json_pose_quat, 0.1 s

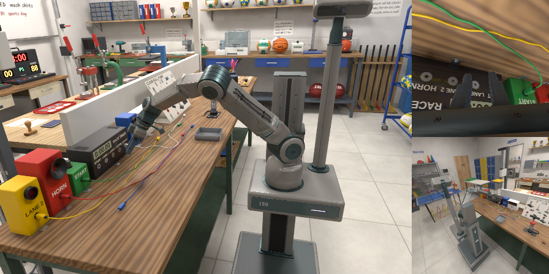R 107 -662 95, 27 -49 -83, 87 49 -1, 25. Base. Camera 1101 -26 618, -89 -25 -39, -26 97 -4
{"arm": {"position": [0.107, -0.662, 0.095], "rotation": [0.248, 0.480, 0.828, -0.151], "gripper": 0.025}, "base": [0.000, 0.000, 0.000]}

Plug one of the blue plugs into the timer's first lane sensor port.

{"arm": {"position": [0.170, -0.635, 0.094], "rotation": [0.261, 0.368, 0.885, -0.116]}}
